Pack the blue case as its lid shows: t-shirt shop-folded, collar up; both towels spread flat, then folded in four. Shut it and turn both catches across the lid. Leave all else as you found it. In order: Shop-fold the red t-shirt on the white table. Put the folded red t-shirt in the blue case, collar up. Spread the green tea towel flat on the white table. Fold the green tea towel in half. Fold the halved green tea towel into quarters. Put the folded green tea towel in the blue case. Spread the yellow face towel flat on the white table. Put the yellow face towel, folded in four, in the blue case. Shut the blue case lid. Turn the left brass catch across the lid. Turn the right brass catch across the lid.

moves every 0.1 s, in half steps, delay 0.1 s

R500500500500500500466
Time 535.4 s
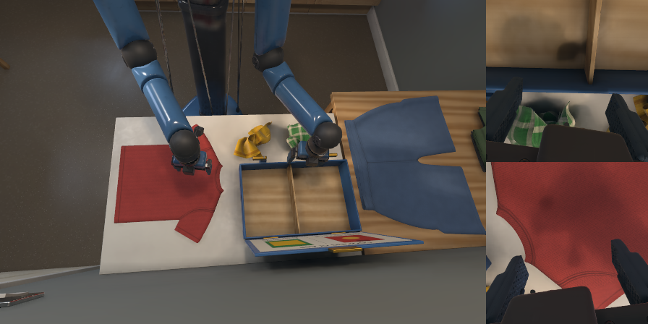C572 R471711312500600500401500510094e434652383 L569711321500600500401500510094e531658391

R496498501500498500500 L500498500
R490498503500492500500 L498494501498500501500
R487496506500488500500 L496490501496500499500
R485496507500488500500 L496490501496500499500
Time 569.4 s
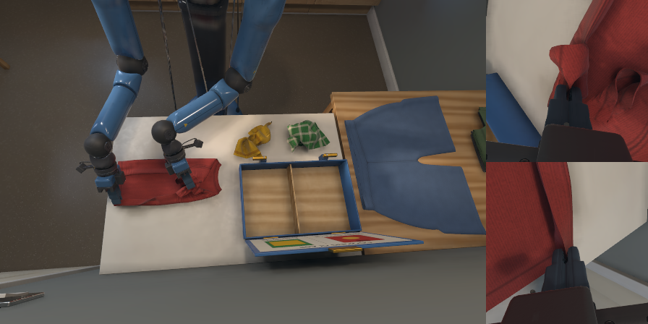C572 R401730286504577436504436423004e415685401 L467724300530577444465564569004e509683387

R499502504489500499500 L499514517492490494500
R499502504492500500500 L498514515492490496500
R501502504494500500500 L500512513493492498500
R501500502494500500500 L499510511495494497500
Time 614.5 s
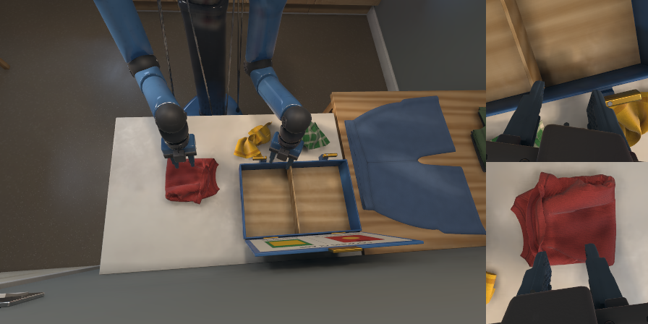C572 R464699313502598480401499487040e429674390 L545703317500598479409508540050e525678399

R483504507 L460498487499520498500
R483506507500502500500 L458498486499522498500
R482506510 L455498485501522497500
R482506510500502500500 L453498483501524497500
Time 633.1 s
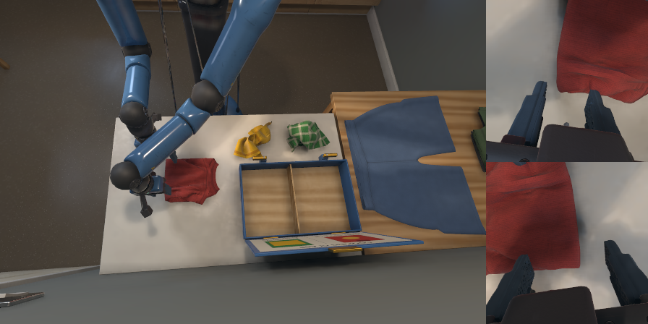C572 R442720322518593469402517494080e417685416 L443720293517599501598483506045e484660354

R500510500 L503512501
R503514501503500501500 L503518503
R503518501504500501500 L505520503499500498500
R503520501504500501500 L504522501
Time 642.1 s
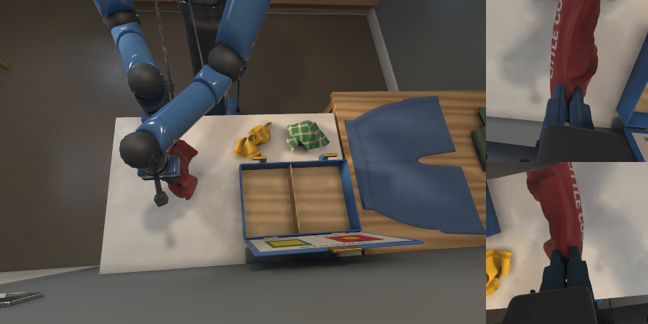C572 R458677323508597476400507494007e421645406 L460677295507600501600493506007e498632361

hold
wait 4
R503496501499496503500 L507496502499496503500
R504492501499492504500 L513494502497492505500
R506490500500488506500 L518492503497488505500
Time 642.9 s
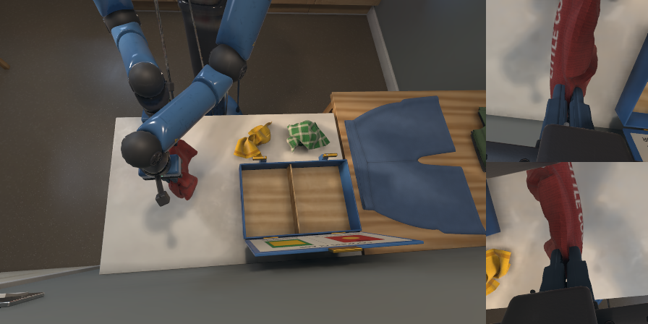C572 R458677323508597476400506492007e421645406 L461676295506600501600494508007e499632361

R509490501498486507500 L520490504498486507500
R509490501498484507500 L525488505498484507500
R509488501499482509500 L526486504499482509500
R508486500497480511500 L529486506499480509500
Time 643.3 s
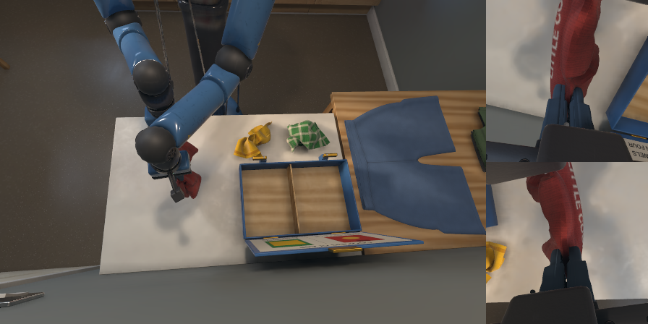C572 R460674323505597476402501481007e422645404 L465674296501600499598500519007e503634364

R510484499497478511500 L531486507497480509500
R513484500497476511500 L533486506497478511500
R515484502495474512500 L535484506497474511500
R517484501495474512500 L540484506495474512500
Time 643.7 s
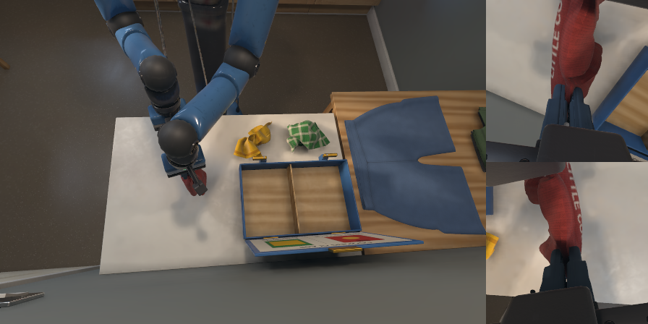C572 R462671323501597474407492465007e424645402 L472671297493600497593508535007e508637367

R516484499497472511500 L540486506495472512500
R518484497495470510500 L539486505495470510500
R519484494492468509500 L541486504494470508500
R520486492492468509500 L542486506494468506500
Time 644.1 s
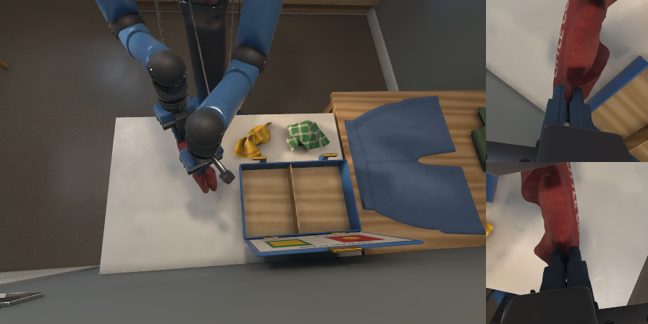C572 R466668323500595470418483446007e426645401 L481668298486599490583517554007e514640373

R519486488494468508500 L542486506492468507500
R521486485494468506497 L544486505492468509500
R522486485494468506500 L542488506494468508500
R522488483494470506500 L539488505494470506500
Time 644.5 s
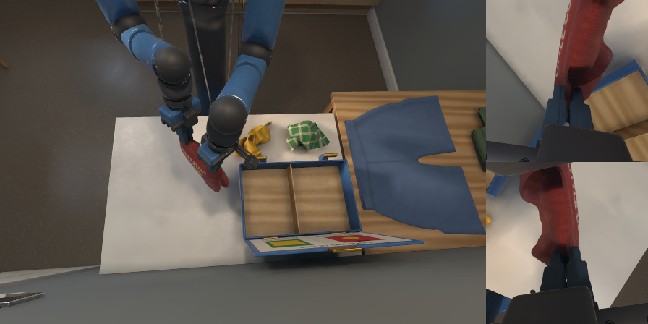C572 R471665320502594466434475429007e427644399 L491665300483597481566525571007e519643379

R521488481494472506500 L539488503494472506500
R521490481494472506500 L537490503494472506500
R519490479494474506500 L533490504494474506500
R517492482494476506500 L531492505495476506500
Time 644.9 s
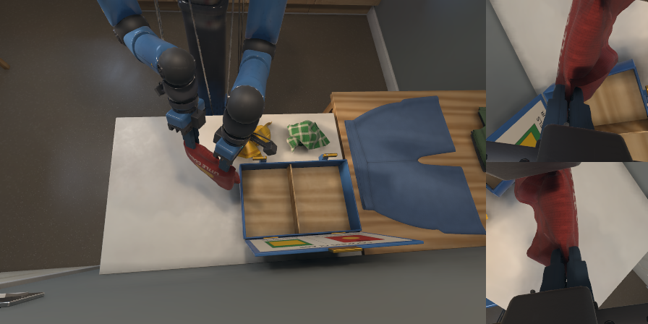C572 R476663315505592462453469418007e430643396 L499663300483595473548532582007e521644385

R517492482495478506500 L528494504495478504500
R516492485495480506500 L526494502497480503500
R512494486495484504500 L522494504497482503500
R511496488497486503500 L520496502497486503500
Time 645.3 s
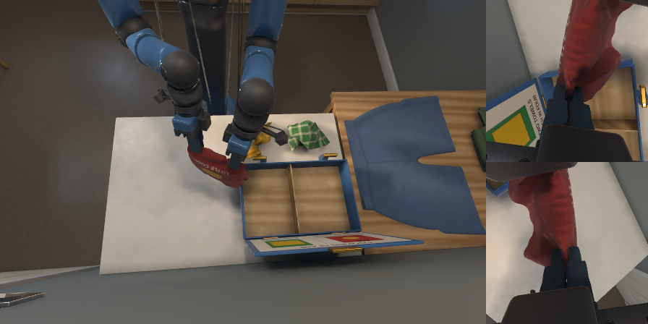C572 R479661312508591460467464413007e432642393 L505661301485593467533536587007e523645389

R510496491499488503500 L515496502497490503500
L507496502499494503500
R501498497
L500500500
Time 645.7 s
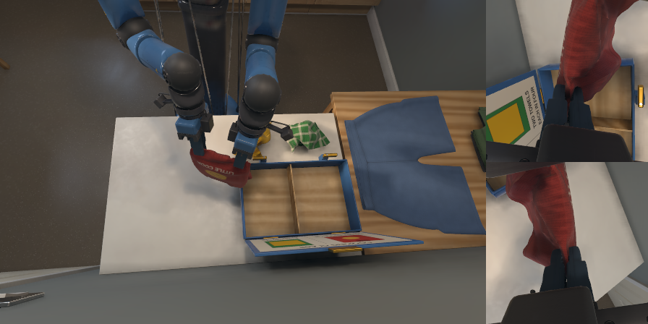C572 R481661310509591459474463411007e433642392 L508661302485593465527538589007e524645391

hold
hold
hold
B500505505
B499513513
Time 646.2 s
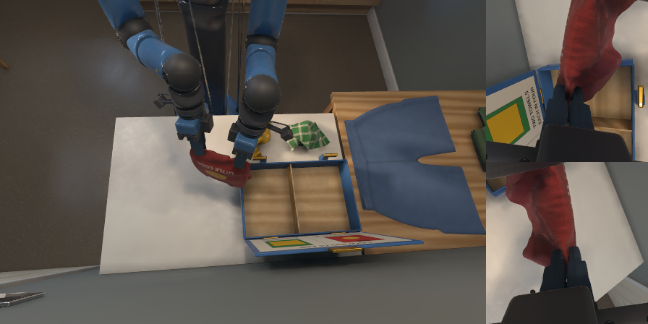C572 R481660310509591459473463411007e433642392 L508661302485593465527538589007e524645391

B498524523
B497533532
B496540540
B495545545
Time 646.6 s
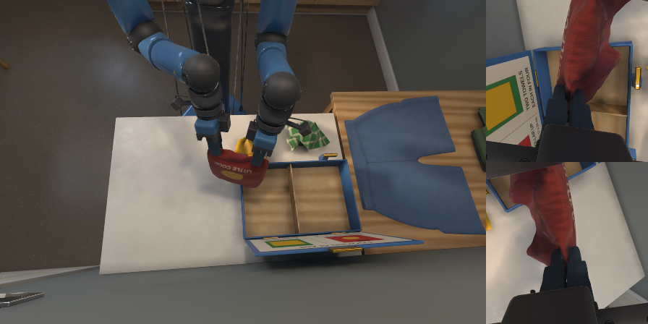C572 R496660310512591460479463410007e445642389 L523660304488593464521537590007e535645394

B495548548
B495548548
B495546547
B495543543
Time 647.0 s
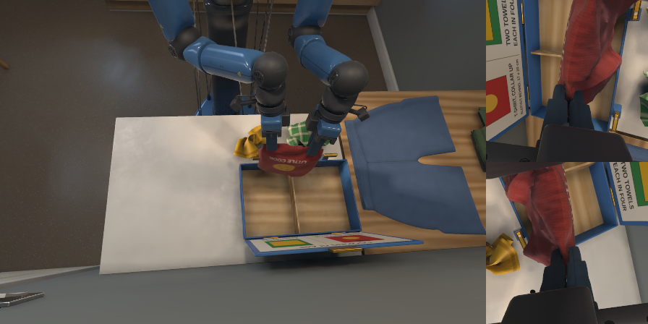C572 R536661315517591462493463407007e471642386 L564661313493593463508538592007e560645404

B496537538
B497530530
B499521521
B500511512
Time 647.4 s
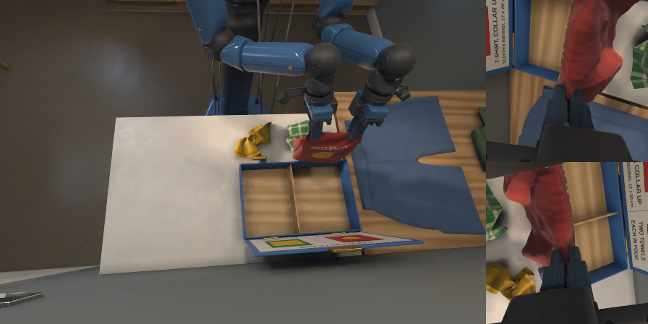C572 R566661324521591464503463407007e493642386 L593661325497593462497538593007e579645415

hold
hold
hold
hold
